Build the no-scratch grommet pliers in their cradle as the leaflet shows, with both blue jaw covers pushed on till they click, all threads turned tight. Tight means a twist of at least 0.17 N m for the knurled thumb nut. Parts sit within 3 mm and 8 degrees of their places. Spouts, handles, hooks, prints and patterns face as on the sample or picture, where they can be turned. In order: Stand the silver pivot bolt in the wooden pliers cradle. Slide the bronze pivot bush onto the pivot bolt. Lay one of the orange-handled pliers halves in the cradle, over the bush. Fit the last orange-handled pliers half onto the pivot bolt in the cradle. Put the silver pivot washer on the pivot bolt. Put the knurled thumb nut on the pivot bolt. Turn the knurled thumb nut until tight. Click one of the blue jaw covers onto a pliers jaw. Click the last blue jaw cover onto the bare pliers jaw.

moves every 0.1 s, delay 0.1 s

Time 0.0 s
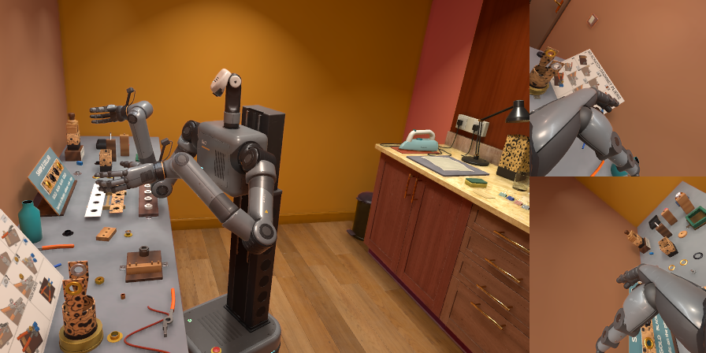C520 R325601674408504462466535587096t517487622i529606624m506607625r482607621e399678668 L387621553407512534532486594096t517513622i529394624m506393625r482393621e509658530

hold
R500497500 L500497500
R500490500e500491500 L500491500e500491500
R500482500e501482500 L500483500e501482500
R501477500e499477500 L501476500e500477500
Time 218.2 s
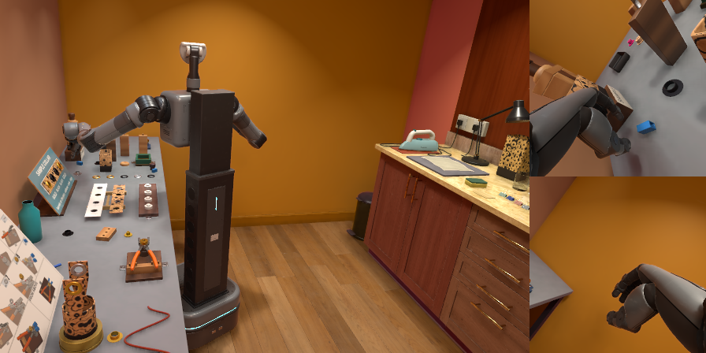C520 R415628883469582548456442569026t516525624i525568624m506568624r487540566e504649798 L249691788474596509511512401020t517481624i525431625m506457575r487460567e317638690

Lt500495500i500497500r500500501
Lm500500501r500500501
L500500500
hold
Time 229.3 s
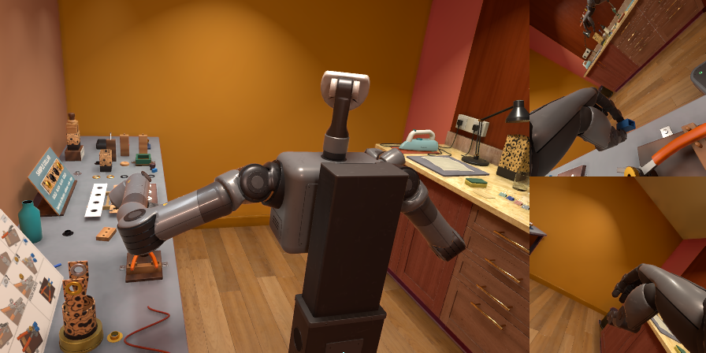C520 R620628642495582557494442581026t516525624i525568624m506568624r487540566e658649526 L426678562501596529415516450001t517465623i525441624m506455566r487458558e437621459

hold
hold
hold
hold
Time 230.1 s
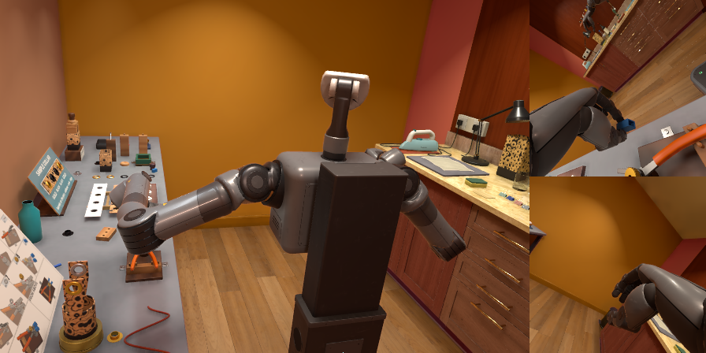C520 R620628643495582557494442582026t516525624i525568624m506568624r487540566e658649526 L425678563501596529415516450001t517465623i525441624m506455566r487458558e436621461

L483500526
L478501533499501500500
L474500538499502500500
L474500538500502501500t501493498i499506498
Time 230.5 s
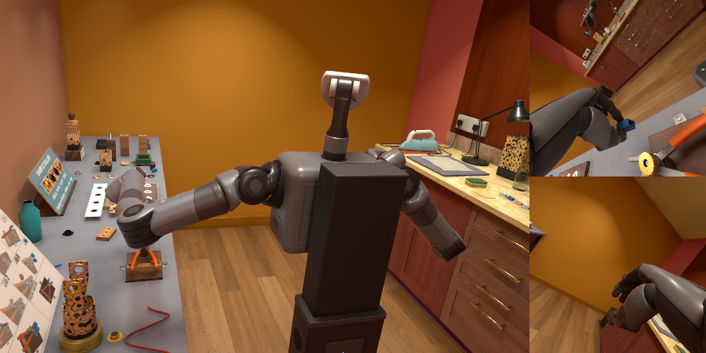C520 R620628643495582557494442582026t516525624i525568624m506568624r487540566e658649526 L416679574502596528414516451001t517465623i525441624m506455566r487458558e431624478

L481504529500501501500t501492498i499507498m500500499
L489507517t501490497i499509497r500499499
L495506507500500500500t502489497i499510497m500500498
L499504501t502494498i499506498
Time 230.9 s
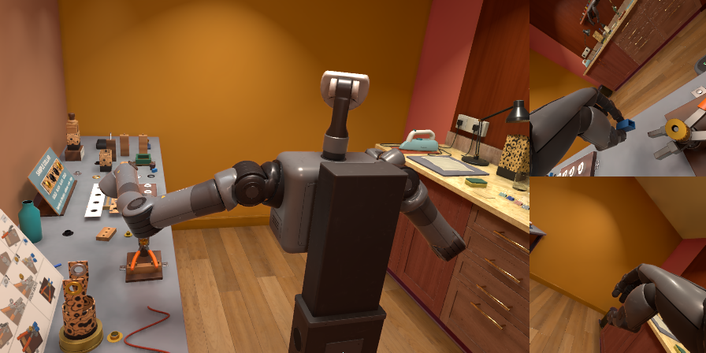C520 R620628643495582557494443582026t516525624i525568624m506568624r487540566e658649526 L409680585502596528413515453000t516465623i525441624m506455565r487458558e431627489

L500503500t503495499i500505499m500501500
Lm500500501r500501501
Lm500500502
hold
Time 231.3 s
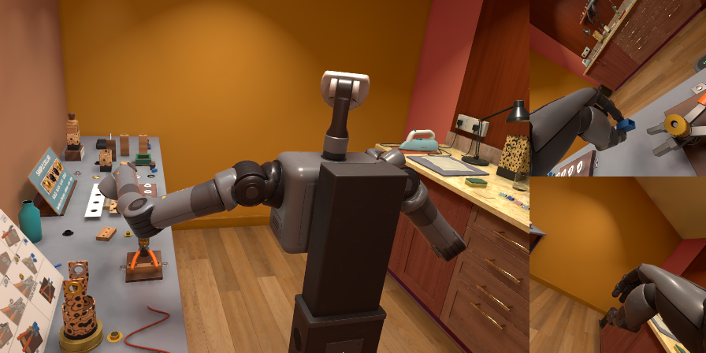C520 R620628643495582557494442582026t516525624i525568624m506568624r487540566e658649526 L408682585502596528413515453001t517465624i525440625m506455564r487458557e431627490

hold
hold
hold
L498509502499503501500
L496517503499505502500
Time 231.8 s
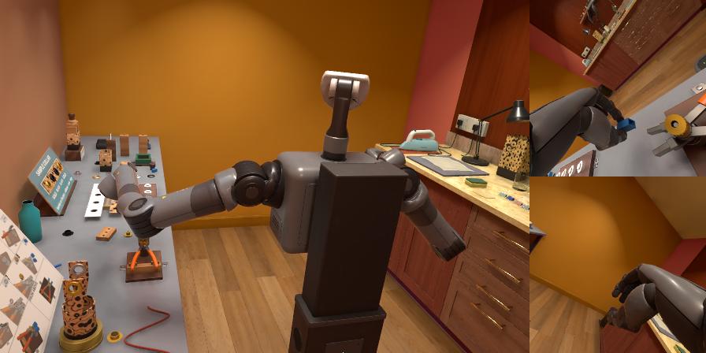C520 R620628643495582557494442582026t516525624i525568624m506568624r487540566e658649526 L408682585502596528413515453001t517465624i525440625m506455566r487458558e431628491

L497518502499504501500
L499515500
L500512498
L500510497
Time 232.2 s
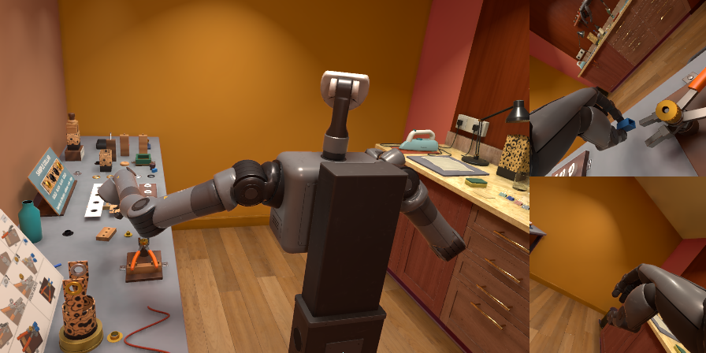C520 R620628643495582557494443582026t516525624i525568624m506568624r487540566e658649526 L407689586502596526411513457001t517465624i525440625m506455566r487458558e432630495

L500506496
L500503495t500495499r500500501
L500501495e498496494
L501499495
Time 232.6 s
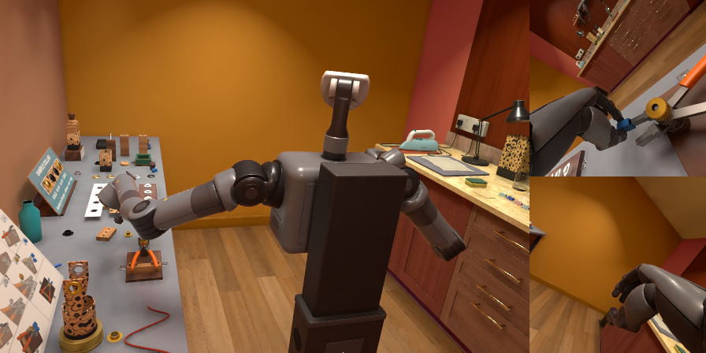C520 R620628643495582557494442582026t516525624i525568624m506568624r487540566e658649526 L407692584502596526411513457001t517465624i525440625m506455566r487458558e432631494

L501499494
L500500494
hold
L500500499
